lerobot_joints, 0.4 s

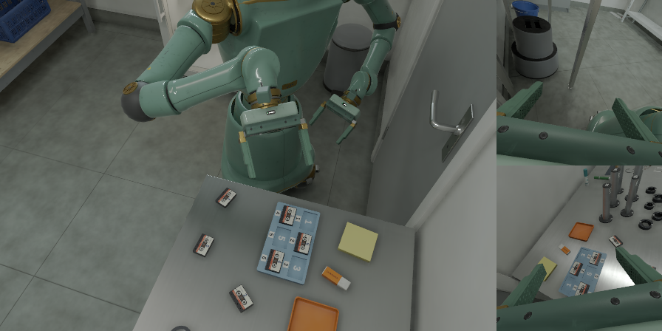R joints 85 60 -52 128 78 -113 -78, 592 -305 1018, 81 -17 -57, -21 -98 0, 110. L joints 5 47 -44 124 -129 34 -50, 317 61 668, 24 -83 -51, -95 -30 4, 110. Torso joints 194. Camera 959 -561 1610, -54 27 -80, 46 89 -1
{"right_j1.pos": 84.9, "right_j2.pos": 59.7, "right_j3.pos": -52.1, "right_j4.pos": 127.7, "right_j5.pos": 77.7, "right_j6.pos": -113.3, "right_j7.pos": -77.5, "right_grip.pos": 100, "left_j1.pos": 5.1, "left_j2.pos": 46.6, "left_j3.pos": -44.2, "left_j4.pos": 123.9, "left_j5.pos": -129.0, "left_j6.pos": 33.8, "left_j7.pos": -49.5, "left_grip.pos": 100, "t1.pos": 194.3}

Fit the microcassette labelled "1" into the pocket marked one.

{"right_j1.pos": 85.4, "right_j2.pos": 59.6, "right_j3.pos": -52.0, "right_j4.pos": 127.5, "right_j5.pos": 78.7, "right_j6.pos": -113.7, "right_j7.pos": -77.5, "right_grip.pos": 100, "left_j1.pos": 5.1, "left_j2.pos": 46.5, "left_j3.pos": -44.3, "left_j4.pos": 123.9, "left_j5.pos": -129.2, "left_j6.pos": 33.8, "left_j7.pos": -49.5, "left_grip.pos": 100, "t1.pos": 192.4}
